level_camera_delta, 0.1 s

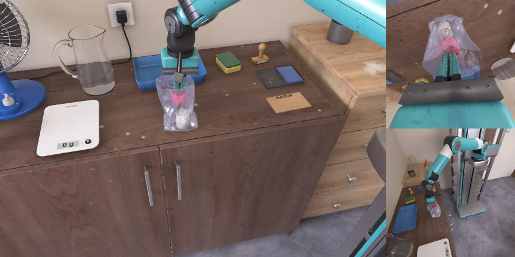R -43 513 715, -8 100 2, -98 -8 -17, 3. Camera 657, 0 69 72, 100 1 0

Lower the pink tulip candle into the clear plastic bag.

R502517496500500500497
